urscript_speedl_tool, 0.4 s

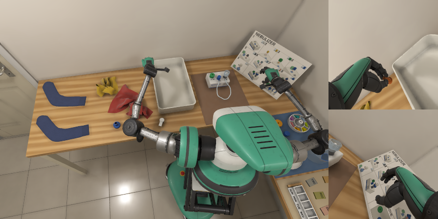R 677 982 784, 10 90 43, -9 -42 90, 46, tips 15 16 124, 24 77 125, 6 77 125, -10 40 66, -21 39 59. L -84 971 846, -11 94 31, 7 32 -95, 4, tips 15 -36 124, 23 -54 125, 6 -55 125, -9 -40 60, -21 -39 55. Base. Camera 1997, 1 88 48, 100 -1 0

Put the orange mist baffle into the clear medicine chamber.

speedl(in_tool([0.000, 0.000, 0.000, 0.00, 0.00, 0.00]), a=5) # right
rq_move(132) # right
set_thumb([0.000, 0.000, 0.000]) # right
set_index([0.000, 0.000, 0.000]) # right
set_middle([0.000, 0.000, 0.000]) # right
set_ring([0.000, 0.000, 0.000]) # right
set_little([0.000, 0.000, 0.000]) # right
speedl(in_tool([0.273, 0.005, -0.068, 0.40, 0.14, 0.15]), a=5) # left
rq_move(255) # left
set_thumb([0.001, -0.002, 0.000]) # left
set_index([0.000, 0.000, 0.000]) # left
set_middle([0.000, 0.002, 0.000]) # left
set_ring([0.000, -0.001, -0.003]) # left
set_little([0.000, -0.002, -0.003]) # left
set_base([0.000, 0.000, 0.000])
